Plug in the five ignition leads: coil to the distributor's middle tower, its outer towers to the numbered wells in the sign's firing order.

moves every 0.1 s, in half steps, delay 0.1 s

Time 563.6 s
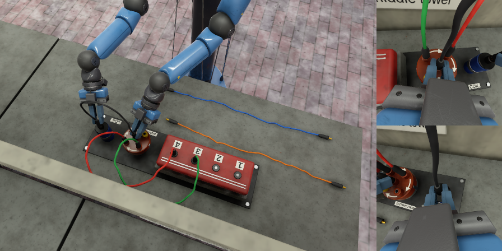C566 R418716351504570429400500495015e451673464 L453719339457567439418500558015e535667429

R501552513514498498500
R501562516517500498500
R500568518518500500500
R500564518518500500500
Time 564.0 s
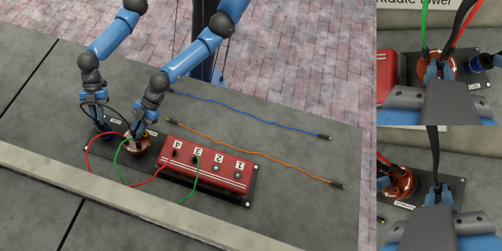C566 R417718351505571430400501494015e451673463 L453719339457566439418500558015e535666429

R502564517521500500500
hold
R501562516
R501544513513502499500
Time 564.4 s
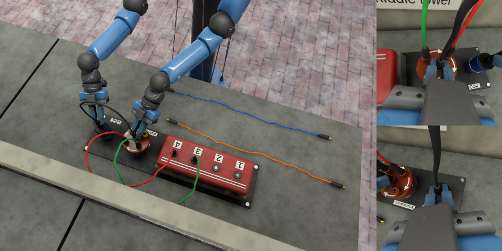C566 R417718351505571430400500494015e451673463 L453719339456566439418500558015e535666429

R501526510504502499500
R503508506500502500500
R503492503494502500500
R501490501
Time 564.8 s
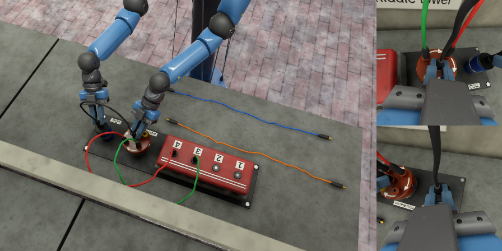C566 R417718351504571429400500494015e451674464 L453719339457567440418499558015e536667429

hold
hold
R501492501497500500515 L499492501496500504514
R501494504 L499494501497500503500
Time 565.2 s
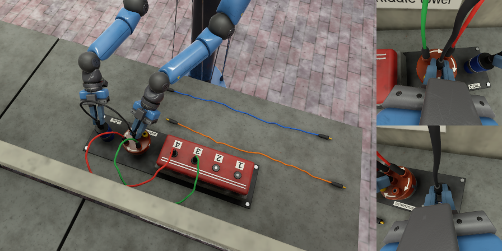C566 R417718351504570429400500495015e452674465 L453719339457567440418500558015e536667429

R501490510 L504490507
R500484521 L510482518
R501470543499498501500 L529482541500502497500
R500468559504496504500 L538472554502504493500
